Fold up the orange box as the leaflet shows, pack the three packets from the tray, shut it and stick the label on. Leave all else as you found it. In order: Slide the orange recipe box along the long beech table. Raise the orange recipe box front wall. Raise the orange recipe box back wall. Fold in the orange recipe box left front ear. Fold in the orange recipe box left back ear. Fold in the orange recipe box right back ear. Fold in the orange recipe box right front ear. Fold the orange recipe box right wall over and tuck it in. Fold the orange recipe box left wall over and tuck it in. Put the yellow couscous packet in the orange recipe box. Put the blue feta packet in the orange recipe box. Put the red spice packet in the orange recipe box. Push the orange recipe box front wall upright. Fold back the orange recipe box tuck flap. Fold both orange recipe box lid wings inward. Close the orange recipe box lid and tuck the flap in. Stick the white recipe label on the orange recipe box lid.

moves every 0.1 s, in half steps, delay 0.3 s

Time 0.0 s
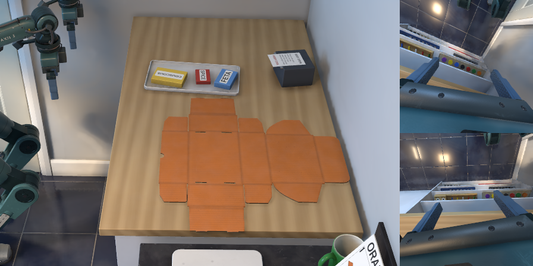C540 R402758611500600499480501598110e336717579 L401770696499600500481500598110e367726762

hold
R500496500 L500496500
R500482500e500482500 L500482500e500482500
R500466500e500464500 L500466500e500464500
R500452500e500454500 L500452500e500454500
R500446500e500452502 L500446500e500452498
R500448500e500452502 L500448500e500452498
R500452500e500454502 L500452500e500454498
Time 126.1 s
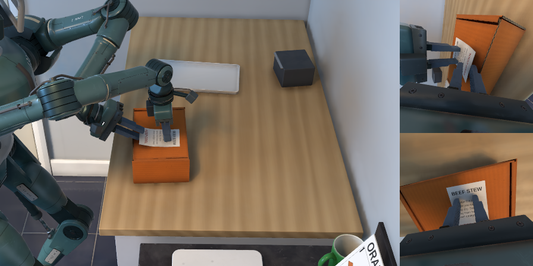C540 R488774575510600501507500400026e429706525 L468773575586551506449586497016e452707628

R484514499 L487454590498500531500
R500524500500500500500 L501458596498500529500
R502522500 L505458599500500529500
R502498502 L505458599500498529500
R500474500 L506462593499498527500
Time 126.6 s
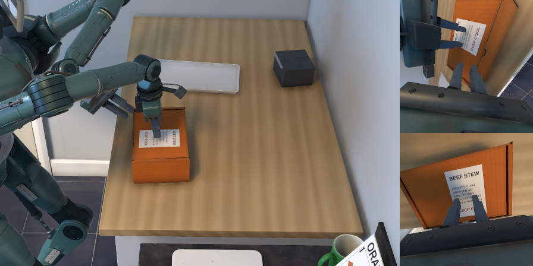C540 R480772575510599501507500400026e426701521 L460763590573568505432573495016e448698651

R475474497 L503472569500500518500
R450490494 L502482540500500510500
R458504496 L501492516501500506500
R484514499
R498524500
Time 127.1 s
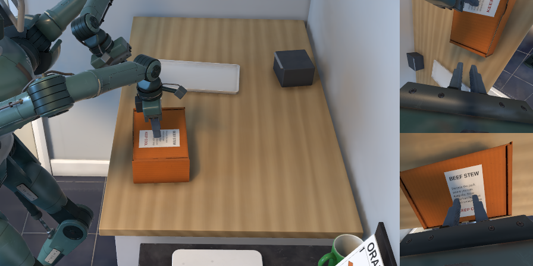C540 R479771574510599501507500400026e425700520 L461753613555584503417555494016e437705686

R500522500
R500500500
R502472498
R504442481501500494500e475468485
R506426458500500488500
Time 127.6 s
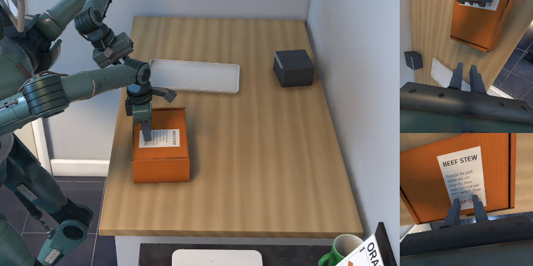C540 R473774574510599501507500400026e424699518 L461752615553585504415553494016e435706688

R508432429501500485500
R513452410502500487500
R517462399500500488500
R515464399500500488500
R510470416500500490500
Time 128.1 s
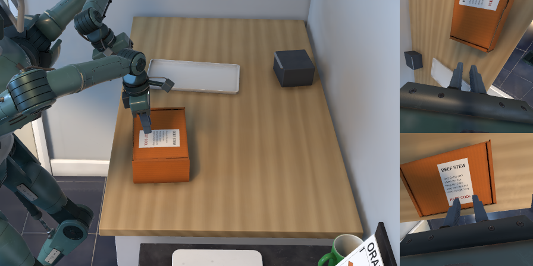C540 R474761566517598501507500400026e417692511 L461752615553585504415553494016e435706688

R506478440500500492500
R506488466
hold
hold
hold
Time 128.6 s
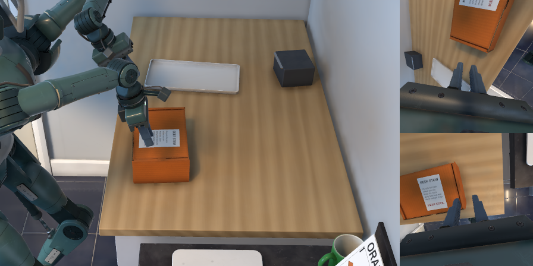C540 R477753543527596502507501400026e407691493 L461752615553585504415553494016e435706688

hold
hold
hold
hold
hold
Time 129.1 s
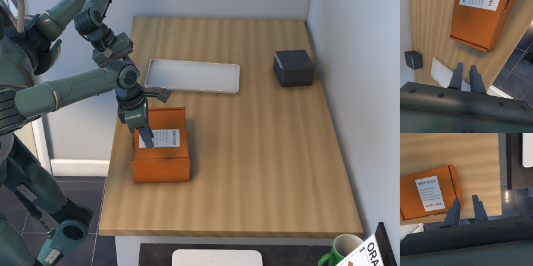C540 R477752542527596502507500400026e406691493 L461752615553585504415553494016e435706688

hold
hold
hold
hold
hold
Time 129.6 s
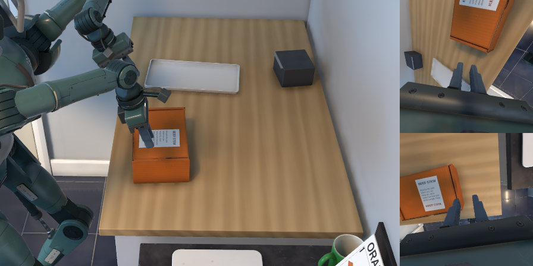C540 R477752542527596502507500400026e406691493 L461752615553585504415553494016e435706688

done
